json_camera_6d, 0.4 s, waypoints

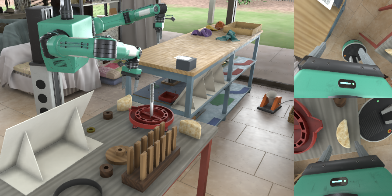R -103 -58 1698, -13 96 24, -82 -24 52, 76. L 87 -414 2057, -2 91 41, -17 40 -90, 110. Base. Camera 768, 2 -91 -41
{"right": {"position": [-0.103, -0.058, 1.698], "rotation": [-0.555, 0.128, -0.822, -0.821, -0.244, 0.516], "gripper": 0.076}, "left": {"position": [0.087, -0.414, 2.057], "rotation": [0.984, 0.086, -0.153, -0.175, 0.396, -0.901], "gripper": 0.110}, "base": [0.000, 0.000, 0.000]}

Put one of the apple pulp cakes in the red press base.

{"right": {"position": [-0.109, 0.007, 1.724], "rotation": [-0.547, 0.132, -0.827, -0.826, -0.249, 0.506], "gripper": 0.076}, "left": {"position": [0.086, -0.414, 2.057], "rotation": [0.984, 0.086, -0.153, -0.175, 0.397, -0.901], "gripper": 0.110}, "base": [0.000, 0.000, 0.000]}
